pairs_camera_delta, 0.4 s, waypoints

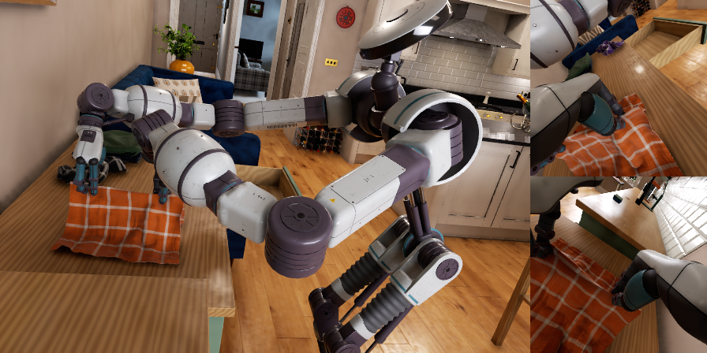R -483 32 1086, -16 93 34, 12 36 -92, 0, tips 20 45 154, 31 62 155, 4 60 154. L -290 53 1116, -14 92 36, 15 38 -91, 0, tips 21 -45 153, 30 -63 155, 4 -58 153. Base. Camera 1436, 15 -92 -35

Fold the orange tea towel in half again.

R: position x=+12 y=-38 z=-31 rotation rx=+0.5 ry=-0.2 rz=+0.1 thumb thumb_x=+6 thumb_y=+41 thumb_z=-19 index index_x=-3 index_y=-25 index_z=-13 middle middle_x=+3 middle_y=-11 middle_z=-6 | L: position x=+8 y=-40 z=-26 rotation rx=+0.3 ry=-0.2 rz=+0.3 thumb thumb_x=+5 thumb_y=-38 thumb_z=-17 index index_x=-3 index_y=+26 index_z=-13 middle middle_x=+3 middle_y=+10 middle_z=-5 | base forward=-1 left=+0 turn_left=+0.0
